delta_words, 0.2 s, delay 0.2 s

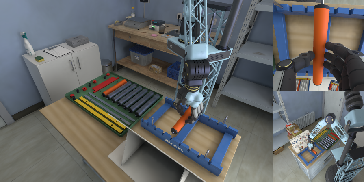R 254 590 582, 4 100 6, 76 1 -65, 24, tips 0 -22 174, 30 25 178, 0 25 178, -30 25 178. Base. Camera 715, 0 60 80, 100 0 0

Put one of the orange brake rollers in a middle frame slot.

R down 11 away 1 tipnear 1 close 15t500523490i500486496m500486496r500486496 B500500500
